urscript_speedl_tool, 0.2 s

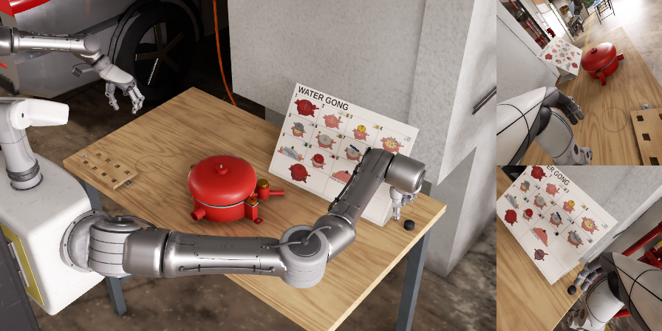R 359 1121 1220, 0 100 0, 37 0 93, 46, tips 13 20 134, 26 82 135, 7 82 135, -11 43 71. L -439 1095 1708, 0 100 0, -98 0 21, 49, tips 13 -18 134, 25 -84 135, 7 -83 135, -11 -43 71. Base. Camera 1273, -2 62 78, 100 3 0

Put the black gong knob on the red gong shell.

speedl(in_tool([0.004, -0.007, -0.007, -0.01, -0.01, 0.00]), a=5) # right
rq_move(143) # right
set_thumb([0.000, 0.000, 0.000]) # right
set_index([0.000, 0.000, 0.000]) # right
set_middle([0.000, 0.000, 0.000]) # right
set_ring([0.000, 0.000, 0.000]) # right
speedl(in_tool([0.008, 0.005, -0.004, 0.00, 0.00, 0.00]), a=5) # left
rq_move(134) # left
set_thumb([0.000, 0.000, 0.000]) # left
set_index([0.000, 0.000, 0.000]) # left
set_middle([0.000, 0.000, 0.000]) # left
set_ring([0.000, 0.000, 0.000]) # left
set_base([0.077, -0.005, 0.00])
